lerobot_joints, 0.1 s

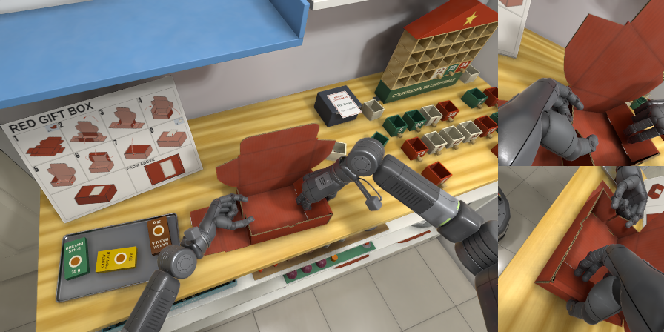R joints 65 37 -60 84 84 -78 -56, 519 -168 52, 14 -19 -97, -2 98 -19, 37, tips 15 21 124, 24 72 125, 6 72 125, -10 40 65, -21 39 59. L joints 30 33 -41 93 83 -22 40, 529 34 67, 3 -97 -26, -100 -3 1, 28, tips 18 -17 124, 16 -78 125, 6 -43 73, -9 -41 65, -21 -39 58. Torso joints 316. Base. Camera 188 117 795, 55 -14 -83, -22 -97 2
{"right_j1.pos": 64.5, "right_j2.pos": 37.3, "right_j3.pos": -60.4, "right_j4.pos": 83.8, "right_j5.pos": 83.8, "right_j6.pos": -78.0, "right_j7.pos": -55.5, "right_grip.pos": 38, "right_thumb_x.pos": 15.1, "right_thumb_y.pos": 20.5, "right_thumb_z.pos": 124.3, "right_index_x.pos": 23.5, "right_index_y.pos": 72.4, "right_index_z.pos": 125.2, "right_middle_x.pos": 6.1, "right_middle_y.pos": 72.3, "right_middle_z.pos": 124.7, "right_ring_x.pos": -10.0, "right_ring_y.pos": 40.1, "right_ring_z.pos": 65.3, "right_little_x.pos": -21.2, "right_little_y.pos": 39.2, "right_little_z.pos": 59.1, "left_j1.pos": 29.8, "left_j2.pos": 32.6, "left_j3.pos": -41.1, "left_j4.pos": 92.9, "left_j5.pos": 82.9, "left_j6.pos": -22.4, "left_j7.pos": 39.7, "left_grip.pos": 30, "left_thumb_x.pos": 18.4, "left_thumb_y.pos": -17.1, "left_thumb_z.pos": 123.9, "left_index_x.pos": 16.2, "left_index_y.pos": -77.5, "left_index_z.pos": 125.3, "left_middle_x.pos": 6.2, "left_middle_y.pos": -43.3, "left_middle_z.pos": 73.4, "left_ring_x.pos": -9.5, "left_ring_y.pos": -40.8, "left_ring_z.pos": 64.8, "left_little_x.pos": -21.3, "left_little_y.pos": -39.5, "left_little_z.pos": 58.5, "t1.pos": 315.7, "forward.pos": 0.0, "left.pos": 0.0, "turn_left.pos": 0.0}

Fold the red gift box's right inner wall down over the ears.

{"right_j1.pos": 64.5, "right_j2.pos": 37.1, "right_j3.pos": -60.9, "right_j4.pos": 83.6, "right_j5.pos": 83.0, "right_j6.pos": -78.0, "right_j7.pos": -55.5, "right_grip.pos": 20, "right_thumb_x.pos": 15.9, "right_thumb_y.pos": 27.5, "right_thumb_z.pos": 123.4, "right_index_x.pos": 22.9, "right_index_y.pos": 69.3, "right_index_z.pos": 124.5, "right_middle_x.pos": 6.1, "right_middle_y.pos": 70.2, "right_middle_z.pos": 124.1, "right_ring_x.pos": -10.0, "right_ring_y.pos": 40.6, "right_ring_z.pos": 63.4, "right_little_x.pos": -20.8, "right_little_y.pos": 39.3, "right_little_z.pos": 57.1, "left_j1.pos": 29.7, "left_j2.pos": 32.4, "left_j3.pos": -41.2, "left_j4.pos": 92.4, "left_j5.pos": 83.4, "left_j6.pos": -22.7, "left_j7.pos": 39.1, "left_grip.pos": 31, "left_thumb_x.pos": 15.2, "left_thumb_y.pos": -15.8, "left_thumb_z.pos": 124.0, "left_index_x.pos": 14.9, "left_index_y.pos": -77.6, "left_index_z.pos": 125.1, "left_middle_x.pos": 6.2, "left_middle_y.pos": -43.3, "left_middle_z.pos": 73.1, "left_ring_x.pos": -9.5, "left_ring_y.pos": -40.8, "left_ring_z.pos": 64.9, "left_little_x.pos": -21.1, "left_little_y.pos": -39.3, "left_little_z.pos": 57.9, "t1.pos": 315.5, "forward.pos": 0.0, "left.pos": 0.1, "turn_left.pos": 0.0}
